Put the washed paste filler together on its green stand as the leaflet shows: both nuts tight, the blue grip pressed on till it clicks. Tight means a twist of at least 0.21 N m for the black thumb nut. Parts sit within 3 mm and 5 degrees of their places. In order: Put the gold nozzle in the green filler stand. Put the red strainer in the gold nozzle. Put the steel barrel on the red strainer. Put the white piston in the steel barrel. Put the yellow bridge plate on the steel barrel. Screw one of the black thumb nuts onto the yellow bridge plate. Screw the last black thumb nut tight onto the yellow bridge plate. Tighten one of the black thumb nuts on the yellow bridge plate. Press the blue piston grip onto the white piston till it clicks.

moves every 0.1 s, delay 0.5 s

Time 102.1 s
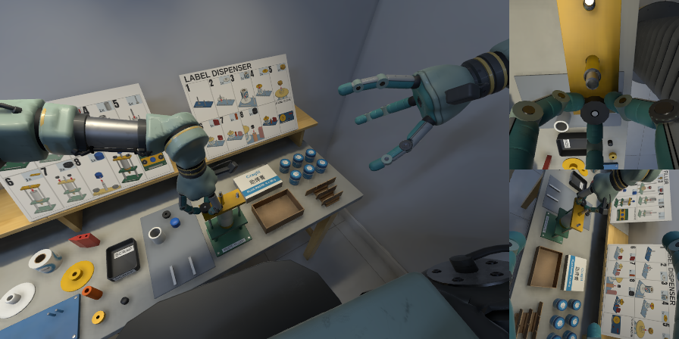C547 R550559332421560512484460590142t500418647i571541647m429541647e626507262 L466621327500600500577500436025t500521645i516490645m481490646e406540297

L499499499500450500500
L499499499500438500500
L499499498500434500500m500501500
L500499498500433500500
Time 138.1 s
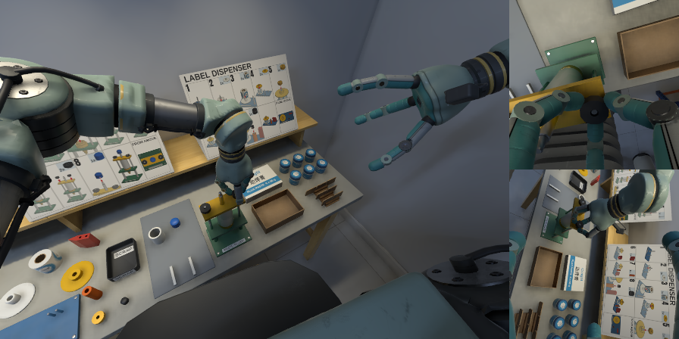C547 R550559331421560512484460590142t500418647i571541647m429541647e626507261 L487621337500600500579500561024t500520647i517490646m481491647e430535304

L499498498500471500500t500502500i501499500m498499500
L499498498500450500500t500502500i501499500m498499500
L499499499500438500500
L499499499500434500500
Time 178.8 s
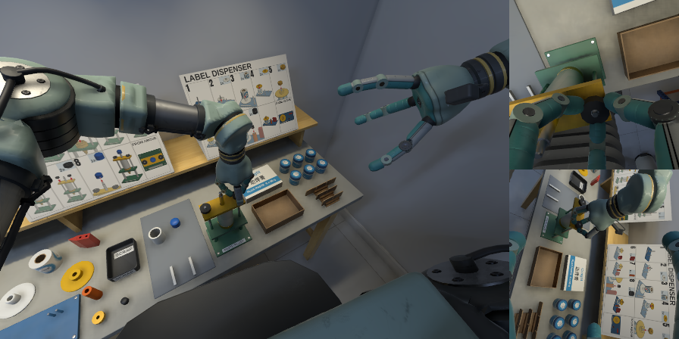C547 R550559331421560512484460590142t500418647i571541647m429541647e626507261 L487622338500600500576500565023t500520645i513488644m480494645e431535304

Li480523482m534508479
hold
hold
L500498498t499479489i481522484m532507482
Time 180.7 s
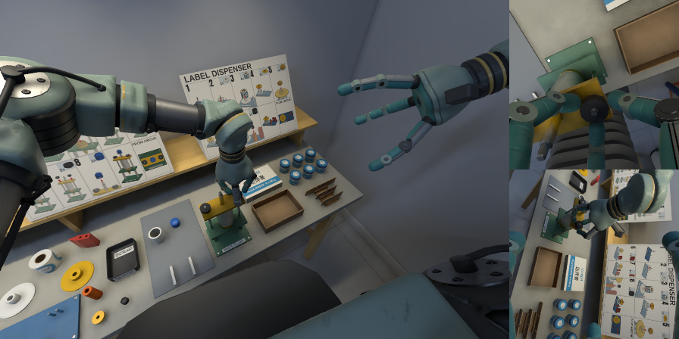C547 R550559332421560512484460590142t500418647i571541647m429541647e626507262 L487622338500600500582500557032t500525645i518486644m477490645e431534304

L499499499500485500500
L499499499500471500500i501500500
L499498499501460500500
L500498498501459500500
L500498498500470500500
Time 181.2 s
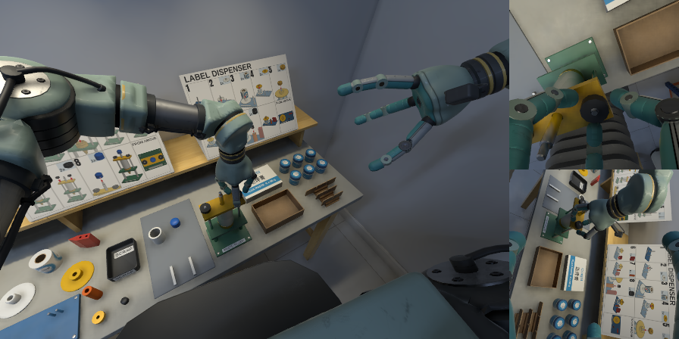C547 R550559331421560512484460590142t500418647i571541647m429541647e626507262 L487622338500600500582500557038t500527646i523486646m476487647e431534304

L500499498500484500500
hold
hold
hold
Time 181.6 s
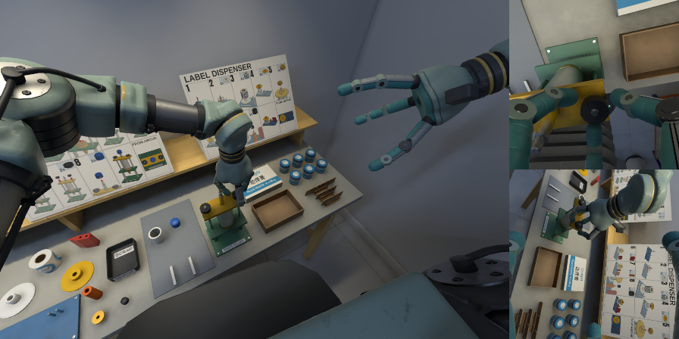C547 R550559331421560512484460590142t500418647i571541647m429541647e626507262 L487622338500600500564500577039t500527646i524486647m476486647e431535304

L499499499500516500500t500496500i496502500m504502500
L499499499500529500500t500497499i495503498m505503498
L499499499500528500500t500488495i485509493m515509493
Lt500496500i496502500m504502500
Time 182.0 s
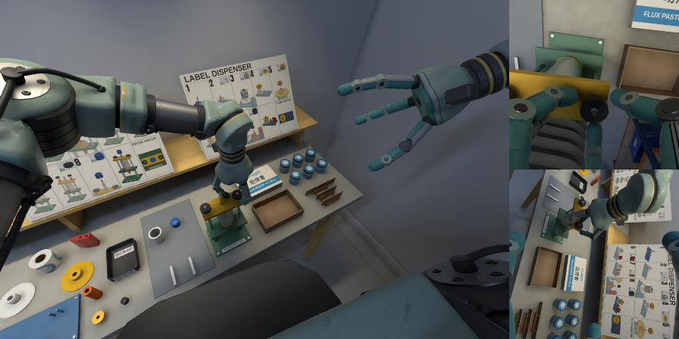C547 R550559331421560512484460590142t500418647i571541647m429541647e626507262 L487622338500600500541500591039t500527646i524486647m476486647e431535304

Li502499502m497498502
Lt500497499i494503498m507503498
Lt500487493i481511488m520511488
L499499498t500478487i471517479m530517479
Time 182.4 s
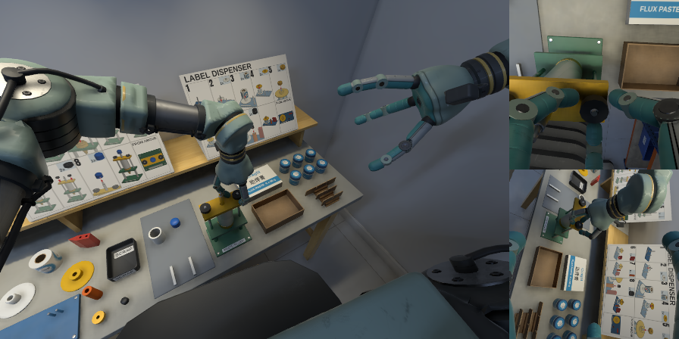C547 R550559332421560512484460590142t500418647i571541647m429541647e626507262 L487622338500600500554500584034t500525646i522488646m478488646e431535304

Li473516481
L499497498500501500500t500480489i474515482m527516482
L499497499500505500500
L499497499500510500500
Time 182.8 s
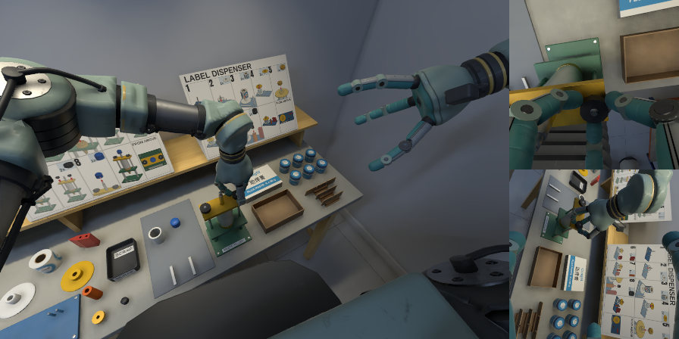C547 R550559332421560512484460590142t500418647i571541647m429541647e626507262 L487622338500600500565500576027t500521646i519489646m481489646e431535304

L499497499501513500500
L499497498501515500500
L499498498501515500500
L500498498500516500500i477517483m529513481
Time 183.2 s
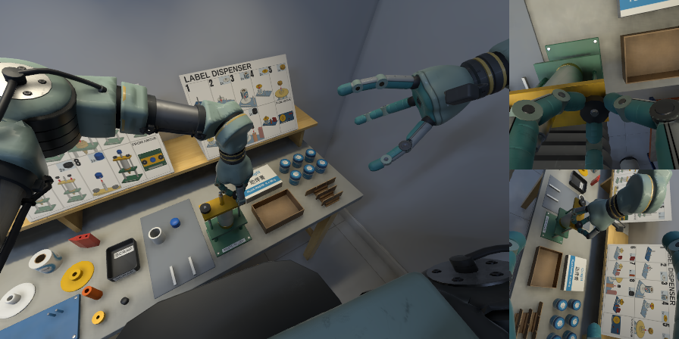C547 R550559331421560512484460590142t500418647i571541647m429541647e626507262 L487622337500600500565500576023t500520644i517491644m483490645e431535304

L500497498500516500500
L500497498500515500500m531510481
L500497498500512500500i479520484
L500498497500509500500
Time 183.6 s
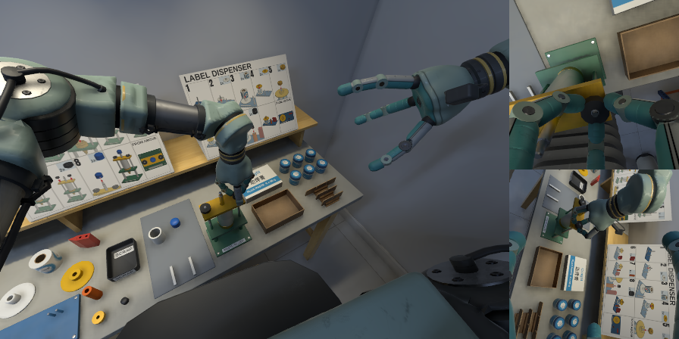C547 R550559331421560512484460590142t500418647i571541647m429541647e626507261 L486622338500600500576500565023t500520644i515489644m481493645e431535304

L499498498500500500500i481522483m532508480
hold
hold
Li481523483m532507481
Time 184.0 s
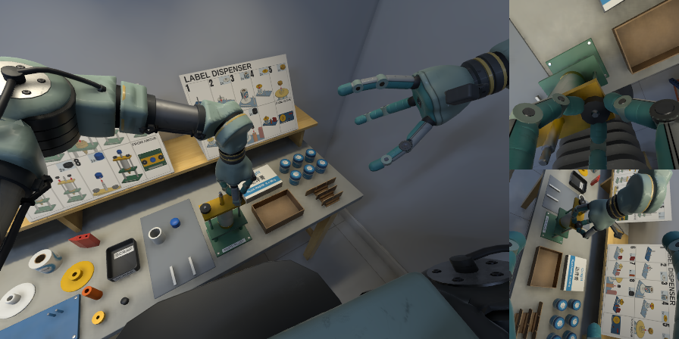C547 R550559331421560512484460590142t500418647i571541647m429541647e626507261 L487622338500600500586500551023t500520644i513487644m480494645e431534304

hold
hold
Lt499481490i483523484m531506482
L500497498t499483492i482519486m528508484
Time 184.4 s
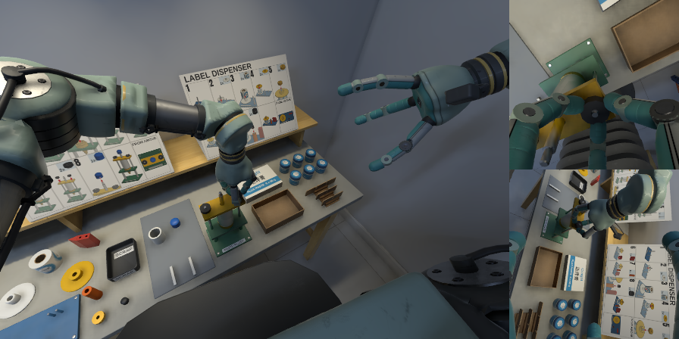C547 R550559331421560512484460590142t500418647i571541647m429541647e626507261 L487622338500600500587500550023t500520644i514488644m481494645e431535304

Lt500492497i492509495m513504495
Lt500501500i500499500m499500500
Lt500502500i501499500m499499500
Lt500503500i502499500m498498500
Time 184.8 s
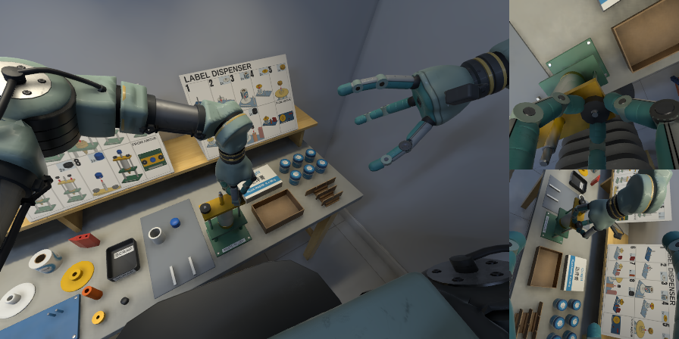C547 R550559331421560512484460590142t500418647i571541647m429541647e626507261 L486622338500600500587500550023t500520644i514489644m481494645e431535304

Li502500500
hold
L499499498t500499499
hold
hold
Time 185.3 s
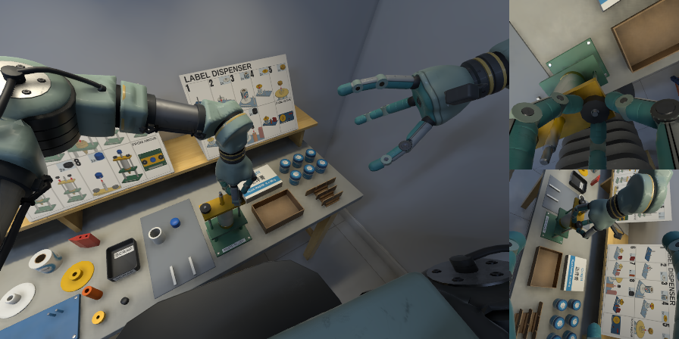C547 R550559331421560512484460590142t500418647i571541647m429541647e626507261 L487622338500600500587500550027t500522645i515487645m479493645e431534304

hold
L499499498500482500500
L499499498500465500500
L499499498500451500500
L499499499500451500500
L499498499501465500500
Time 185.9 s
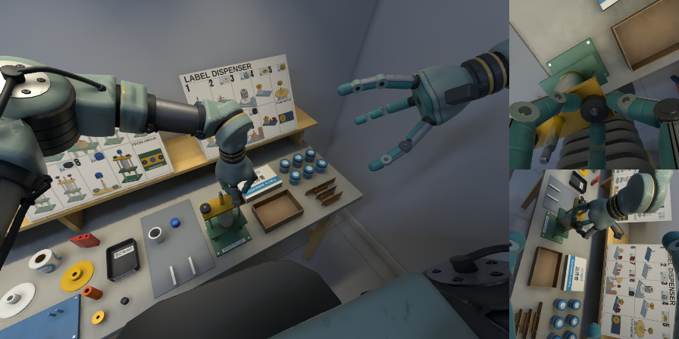C547 R550559332421560512484460590142t500418647i571541647m429541647e626507262 L487622338500600500587500549029t500523644i517486645m478492645e431534304

L499498499501482500500
Lt500501501i502499500m499499500
L500499498500499500500t500503502i504499501m498497501
Lt500504502i505499501m498496501
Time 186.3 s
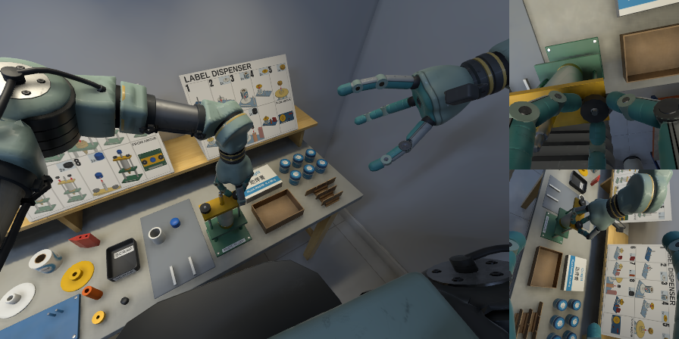C547 R550559331421560512484460590142t500418647i571541647m429541647e626507262 L487622337500600500561500579030t500523644i517487645m478492645e431535304

L500499498500503500500t500500501i502502501m502497501
L499499498500518500500t500496499i494506498m508502498
L499499498500533500500t500498500i499502500m503500500
L499499498500531500500t500493498i491506496m510505496
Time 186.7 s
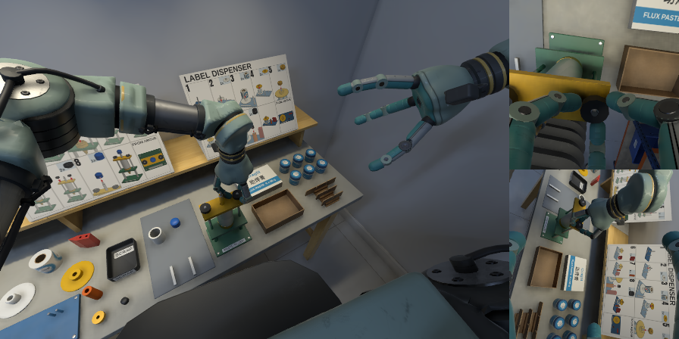C547 R550559331421560512484460590142t500418647i571541647m429541647e626507262 L487622338500600501541500591031t500523645i518486645m478491645e431535304

Lt500490496i488507494m513507494
L499499499500506500500
Lt500489495i487508493m514507493
Lt500481491i478514486m524513486
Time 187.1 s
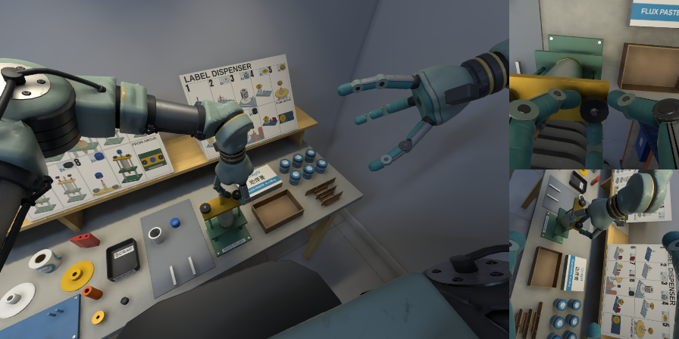C547 R550559332421560512484460590142t500418647i571541647m429541647e626507262 L487622338500600500551500586029t500523646i519489645m480489646e431535304

L500498499500501500500t500477488i473517482m528515481
L500498499500505500500i473517481m528516480
L499498499500510500500
L499498498500514500500
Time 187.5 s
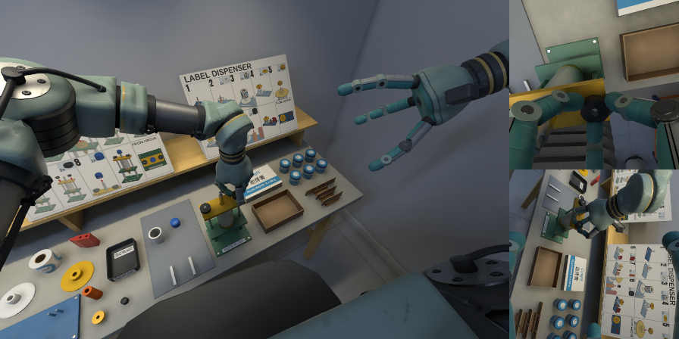C547 R550559331421560512484460590142t500418647i571541647m429541647e626507262 L487622337500600500568500573024t500521645i517490645m482491645e431535304

L500498498500516500500m529515480
L500498498500516500500
L500498498500516499500i476519482m531512480
L500498498500516499500
L500498498500516500500i478521482
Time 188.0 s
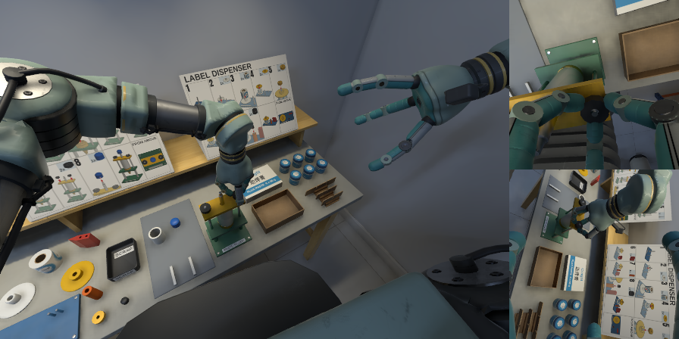C547 R550559332421560512484460590142t500418647i571541647m429541647e626507262 L487622338500600500572500569023t500520645i515490644m482491645e431535304

L500498498500513500500
L500498497500510500500i480523482m533508480
L499499498500497500500
L499499498500494500500i481525482m534507480
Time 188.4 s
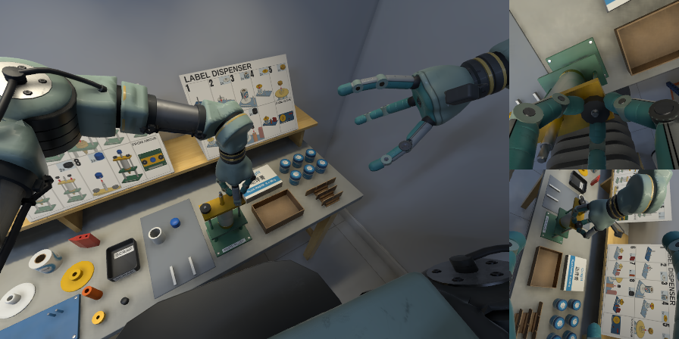C547 R550559331421560512484460590142t500418647i571541647m429541647e626507261 L487622338500600500584500555023t500520645i513488644m481494645e431535304

hold
hold
Li480524482m534507480
L500498499t499480489i483524484m531505483
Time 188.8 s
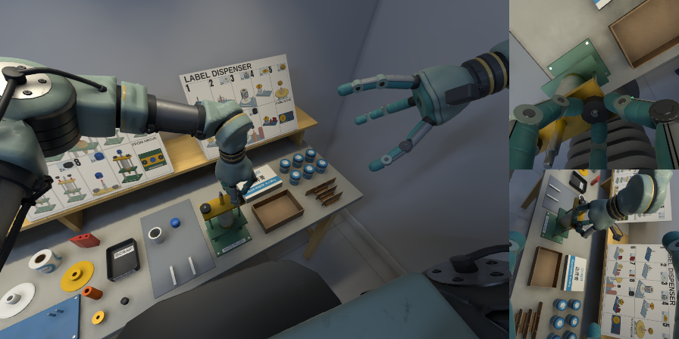C547 R550559331421560512484460590142t500418647i571541647m429541647e626507261 L487622338500600500591500541023t500520645i512487644m480495645e431535304

L500497498t499481490i485523486m530503484
Lt500489495i490513493m517503492
Lt500499500i498501500m502501500
Lt500501500i500499500m499500500
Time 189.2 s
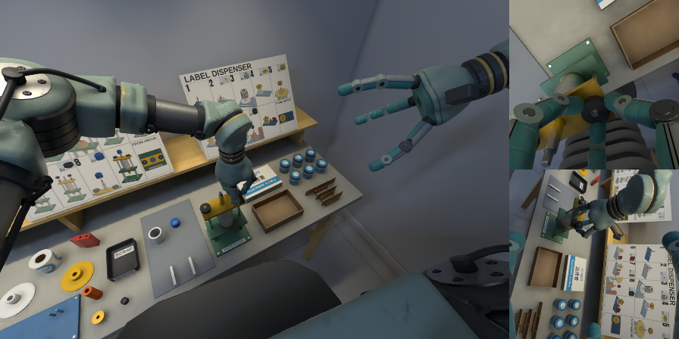C547 R550559331421560512484460590142t500418647i571541647m429541647e626507262 L487622338500600500588500547023t500520645i513488644m481494645e431535304

Lt500503500i502499500m498499500
Lt500503499i503500499m498498499
hold
Lt500501500
hold
